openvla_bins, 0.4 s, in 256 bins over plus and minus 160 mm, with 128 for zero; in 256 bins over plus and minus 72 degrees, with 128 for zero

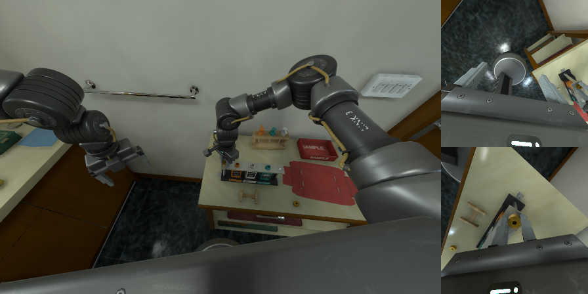R 22 72 693, 0 62 78, -68 -58 46, 25. L -304 85 492, 0 62 79, 81 -46 36, 110. Camera 1542, 0 -62 -79

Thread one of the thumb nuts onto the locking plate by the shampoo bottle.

128 128 128 128 184 198 29 128 128 128 128 128 128 255
